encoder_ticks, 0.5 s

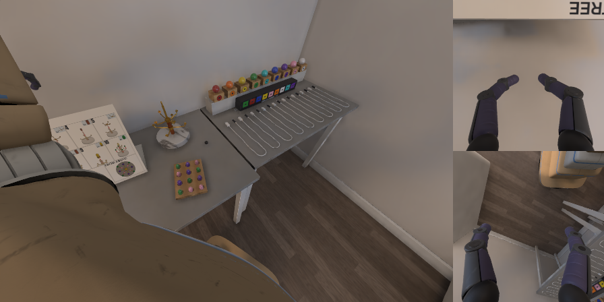R joints -22 139 31 113 -68 39 55, 340 -375 302, 0 0 -100, 0 100 0, 126, tips 0 -74 146, 0 74 147. L joints 154 32 75 96 53 6 92, 130 807 355, 29 58 -76, -89 45 0, 33, tips 0 25 146, 0 -25 146. Torso joints 481. Base. Head 32 50. Camera 86 42 586, 54 34 -77, 53 -85 0
1796,3628,2406,3336,1278,2487,2673,126,0,-74,146,0,74,147,3800,2409,2900,3140,2647,2111,3092,33,0,25,146,0,-25,146,481,0,0,2048,2412,2617

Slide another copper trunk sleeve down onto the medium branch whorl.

1802,3625,2407,3343,1277,2487,2676,126,0,-74,146,0,74,147,3805,2412,2896,3139,2649,2111,3088,33,0,25,146,0,-25,147,481,-22,15,2053,2411,2617
